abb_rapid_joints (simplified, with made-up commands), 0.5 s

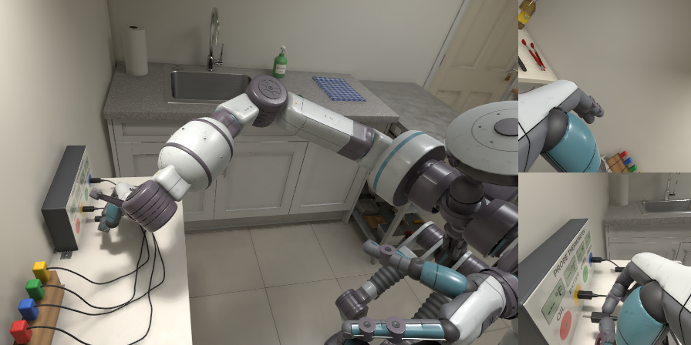R joints -31 141 55 77 67 -96 163, 926 -475 966, 50 -28 -82, -47 -88 1, 0, tips 23 43 133, 27 70 136, 9 56 78. L joints 98 36 -22 135 41 -89 122, 685 85 1252, 51 -83 -21, -85 -53 5, 119, tips 21 14 152, 30 -130 154, 6 -130 154. Torso joints 285. Base. Camera 987 185 1612, -51 -62 -60, -83 54 14
T_ROB_R: MoveAbsJ [-30.8,140.8,55.5,77.4,66.7,-96.4,163.2], v10, fine, tool0;
T_ROB_R: g_MoveTo 0.0;
T_ROB_R: Set_thumb [23.1,43.3,133.4];
T_ROB_R: Set_index [27.0,70.0,136.3];
T_ROB_R: Set_middle [9.0,56.4,78.0];
T_ROB_L: MoveAbsJ [97.7,36.0,-22.0,134.9,41.0,-89.3,122.4], v10, fine, tool0;
T_ROB_L: g_MoveTo 119.0;
T_ROB_L: Set_thumb [21.3,13.5,151.9];
T_ROB_L: Set_index [29.9,-129.6,153.6];
T_ROB_L: Set_middle [5.8,-130.1,154.5];
Set_torso [284.8];
Set_base [0.0,0.0,0.0];

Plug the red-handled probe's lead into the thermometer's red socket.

T_ROB_R: MoveAbsJ [-32.5,142.7,55.5,74.2,66.7,-94.8,162.5], v50, fine, tool0;
T_ROB_R: Set_thumb [25.1,52.3,129.4];
T_ROB_R: Set_index [29.0,61.0,131.3];
T_ROB_R: Set_middle [9.1,55.7,78.6];
T_ROB_L: MoveAbsJ [97.6,36.0,-21.9,134.9,41.1,-89.2,122.4], v10, fine, tool0;
Set_base [0.1,-0.1,0.0];
